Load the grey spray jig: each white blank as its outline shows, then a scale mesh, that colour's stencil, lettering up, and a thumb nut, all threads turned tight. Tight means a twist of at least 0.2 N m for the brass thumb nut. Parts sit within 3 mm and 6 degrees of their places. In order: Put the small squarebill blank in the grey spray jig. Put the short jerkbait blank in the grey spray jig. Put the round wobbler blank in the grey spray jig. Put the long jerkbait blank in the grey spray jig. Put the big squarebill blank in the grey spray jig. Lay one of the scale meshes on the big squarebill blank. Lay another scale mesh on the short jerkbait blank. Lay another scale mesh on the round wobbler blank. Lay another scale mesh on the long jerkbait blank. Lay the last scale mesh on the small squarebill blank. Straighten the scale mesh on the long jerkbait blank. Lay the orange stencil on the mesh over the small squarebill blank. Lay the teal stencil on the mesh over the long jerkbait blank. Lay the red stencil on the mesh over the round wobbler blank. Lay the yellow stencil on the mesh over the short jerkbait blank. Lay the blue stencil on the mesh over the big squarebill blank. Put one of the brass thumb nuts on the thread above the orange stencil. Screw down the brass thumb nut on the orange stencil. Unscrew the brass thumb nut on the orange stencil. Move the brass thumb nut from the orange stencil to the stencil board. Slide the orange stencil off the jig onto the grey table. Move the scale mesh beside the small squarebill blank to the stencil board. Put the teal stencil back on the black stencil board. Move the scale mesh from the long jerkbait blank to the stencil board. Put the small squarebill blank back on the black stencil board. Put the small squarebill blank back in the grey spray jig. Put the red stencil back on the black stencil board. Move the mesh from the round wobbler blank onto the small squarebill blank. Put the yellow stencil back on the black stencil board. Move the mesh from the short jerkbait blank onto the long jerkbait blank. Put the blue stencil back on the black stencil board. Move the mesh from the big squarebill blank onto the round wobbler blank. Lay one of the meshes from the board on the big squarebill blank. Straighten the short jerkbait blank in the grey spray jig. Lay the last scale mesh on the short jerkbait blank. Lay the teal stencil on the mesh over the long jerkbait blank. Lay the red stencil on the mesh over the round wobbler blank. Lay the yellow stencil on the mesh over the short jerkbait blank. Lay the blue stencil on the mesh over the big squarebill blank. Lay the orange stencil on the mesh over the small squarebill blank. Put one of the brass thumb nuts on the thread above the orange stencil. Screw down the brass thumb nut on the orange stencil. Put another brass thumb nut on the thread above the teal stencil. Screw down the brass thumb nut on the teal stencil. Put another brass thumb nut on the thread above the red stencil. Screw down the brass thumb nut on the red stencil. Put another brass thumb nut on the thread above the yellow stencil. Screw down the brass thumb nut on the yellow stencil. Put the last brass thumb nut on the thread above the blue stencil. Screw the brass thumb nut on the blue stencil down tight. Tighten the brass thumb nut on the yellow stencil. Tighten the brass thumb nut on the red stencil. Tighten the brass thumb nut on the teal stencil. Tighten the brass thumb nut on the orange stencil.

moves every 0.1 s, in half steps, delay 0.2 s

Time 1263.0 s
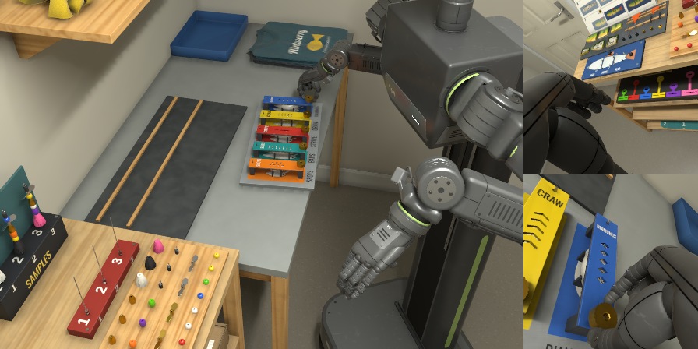C542 R533770639502600500405502532017t512519604i513558605m506538553r492534548l482534544e619713599 L538693400500600500591500543081t513510603i518411604m503410605r489410602l476412586e630668393

R497496500498374503500i500503500m499500505r500500504l500499505
R496494499498372503500m499500505r500500503
R498496499498372503500r500500502
R498496499498372503500t500503500i500498500m500500503r499500503e420454592
R497496500498372503500t500505500i500492500e410426603
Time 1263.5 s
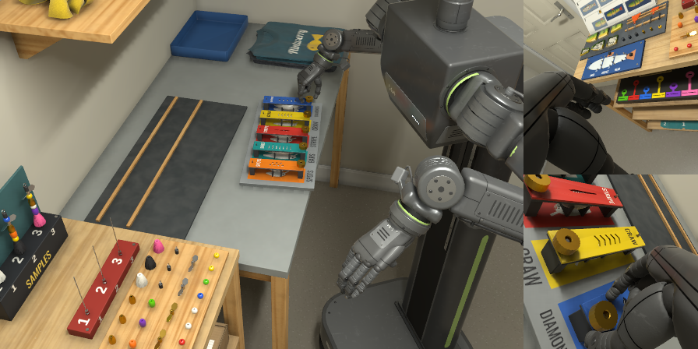C542 R533770639501600500417501444022t512516604i513563605m505537561r492534553l482533549e609706616 L538693400500600500591500542081t513510603i518411604m503410605r489410602l476412586e630668393

R500496500497376500500i500491500e399408604
R502498501498390499500t500504500i500496500e398412584
R502498501498414499500t500499500i500497500e417434556
R500498500500464500500t500503500
R500498500500516500500t500509498i501492498m500500498r500500498l501500498
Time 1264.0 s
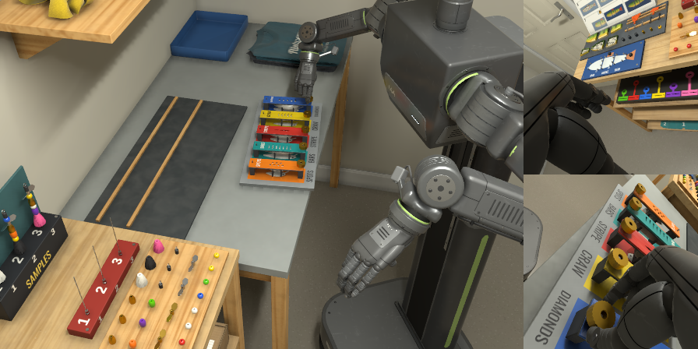C542 R533770639500600500488500401015t513520604i513556605m505537562r491534555l482533550e590691634 L537693400500600500591500542081t513510603i518411604m503410605r489410602l476412586e630668393

R503498500500562500500i501492498m500500497
R503498500500590500500t501505499i501496499r500500497e577528462
R503498500500604500500t503506499i501496499m500500497l501500498e592552439
R503498500500608500500t504508498i501495498r500500498e594576415
R503498500500610500500t504510498i500493498m500500497r500500498l500500498e585592394
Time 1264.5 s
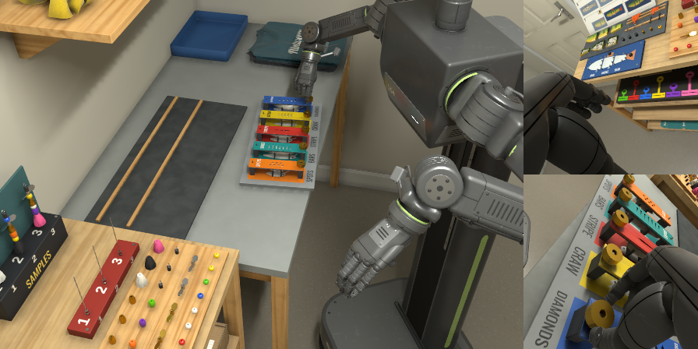C542 R532770639501600500451500413012t511521604i513554605m505537559r491534553l482533547e599693630 L538693400500600500591500543081t513510603i518411604m503410605r489410602l476412586e630668393

R500500500500610500500t503511498i500492498r500500498l500500498e574578396
R500500500500612500500t503512497i501490497m500500497r500500498e564542416
R499500502500610500500r500501498l500501498
R499500502502610501500t503514496i502487496m500500498r500501498
R500498500502610501500m500500498r500501498e532546412
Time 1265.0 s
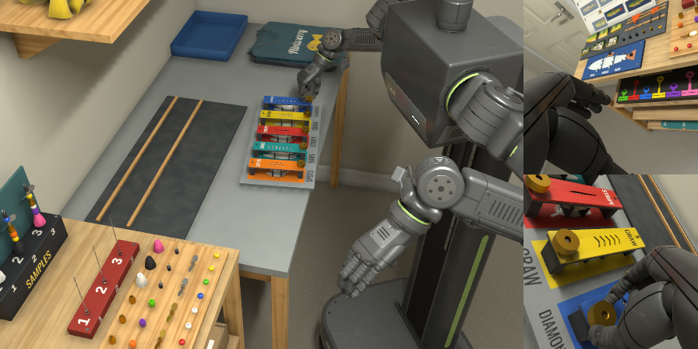C542 R533770639502600499403501475011t512522604i513554604m505537555r492533550l482533545e615706612 L538693400500600500591500543081t513510603i518411604m503410605r489410602l476412586e630668393

R500498500502610501500m500501498l500501499
R499498502502608501500
R499500502502596501500
R499500502502580501500
R500500500502552501500r500501499
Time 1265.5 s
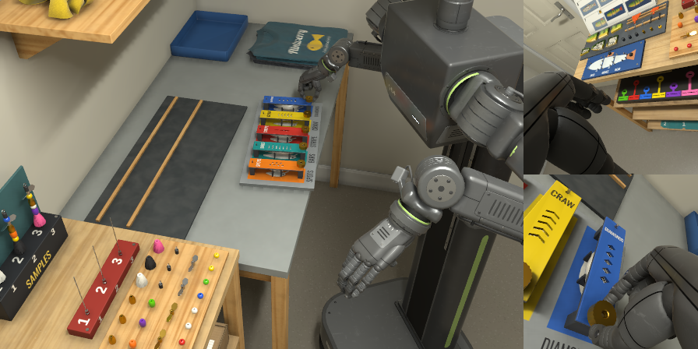C542 R533770639501600499413501550011t512523604i513554605m505538553r492534548l482535543e616719591 L538693400500600500591500543081t513510603i518411604m503410605r489410602l476412586e630668393

hold
hold
R499500502501504498500
hold
Rt504509498i501492498r500501499
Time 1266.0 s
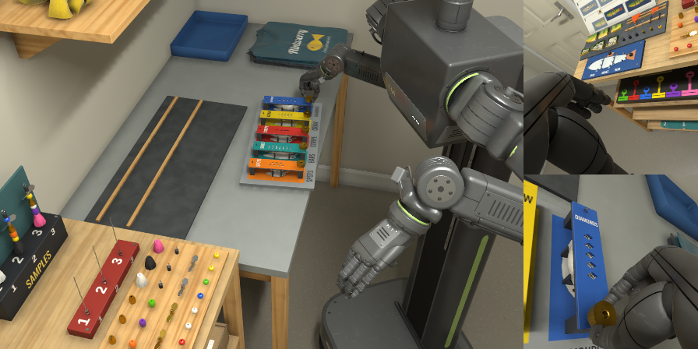C542 R533770639500600499427500568011t512523604i513554605m505538553r492535547l482535543e613725583 L538693400500600500591500542081t513510603i518411604m503410605r489410602l476412586e630668393

Rt504506499i501496499r500501500
R499500502499500502500t502503500i500498500
Rt499500500i500499500r500499500
R499500502499486502500t499500500i500501500e521476533
R500500500500462500500t499499500
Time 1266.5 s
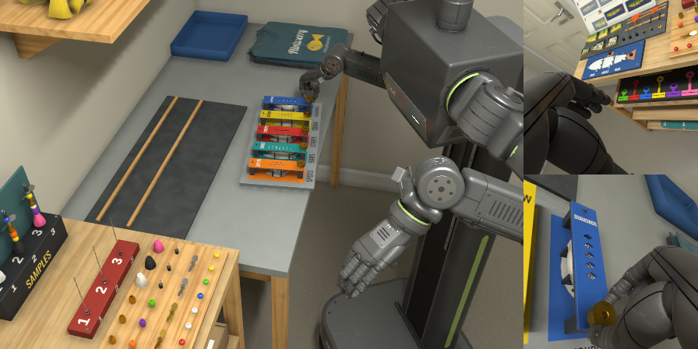C542 R533770639500600499427500568013t512521604i513555605m505538553r492536547l482535543e612725583 L538693400500600500591500543081t513510603i518411604m503410605r489410602l476412586e630668393

R500500500501432498500t500499500i500502500
R502502501498406499500t500498500i500503500e536412610
R502502501498388499500t501495500i500506500m500499503r500499502l500500502e507436595
R502500501499378502500m500500505r500499505l500499503e482460579
R498496499498374503500t501497500i500504500m500500505r500499504l501498503e463472574
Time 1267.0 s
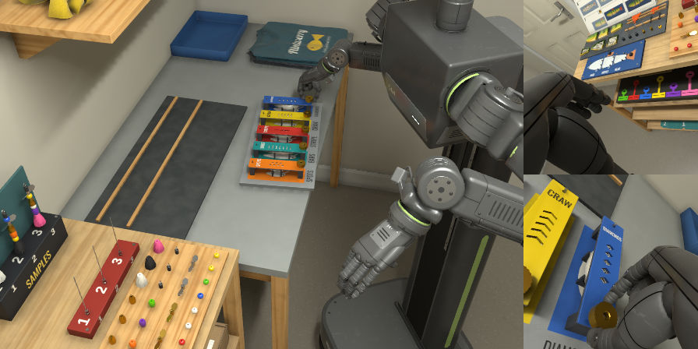C542 R533770639502600500403502524018t512518604i513558605m505538553r492535547l482535543e619712601 L538693400500600500591500542081t513510603i518411604m503410605r489410602l476412586e630668393

R497496498498372503500i500502500m500500505l501499504
R496496499498372503500m500499504r500501503
R497496500498372503500m500499504r500500504l500500503e423462588
R499496502498372503500t500506500i500496500l500500502e415438599
R500496500497372500500t500505500e403418602
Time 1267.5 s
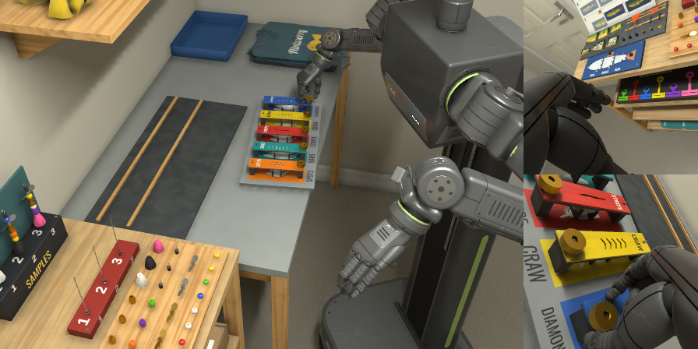C542 R533770639501600500423501437022t513515604i513563605m505537561r492534553l482533549e608706617 L538693400500600500591500542081t513510603i518411604m503410605r489410602l476412586e630668393

R500498500497382500500t500505500i500496500e398414591
R500498500497398500500t500504500i500496500e404424571
Rt500499500i500496500e436446543
R503498500500490500500i500496500
R503498500501540498500t500504499
